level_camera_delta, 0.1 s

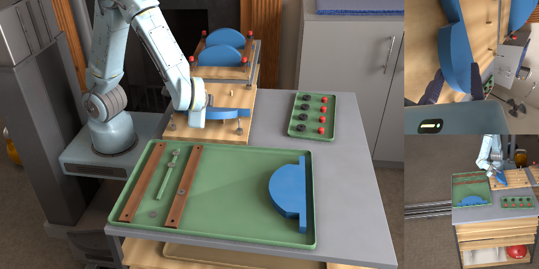R -36 574 968, 15 62 77, 12 -78 61, 50. Base. Camera 654, -4 58 82, 100 6 0

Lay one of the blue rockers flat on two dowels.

R500500500500500500460 B500500500
